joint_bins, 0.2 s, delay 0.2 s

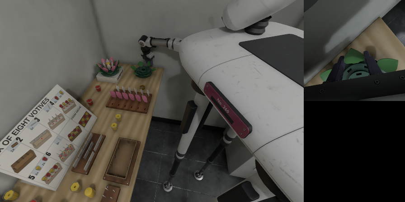R joints 17 95 -102 63 85 -86 105, 901 102 59, 13 -23 -97, -85 -52 1, 46. Torso joints 663. Base. Camera -153 407 768, 65 -20 -74, -30 -95 0

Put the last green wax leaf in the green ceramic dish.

128 127 128 128 127 129 128 100 128 128 128 128
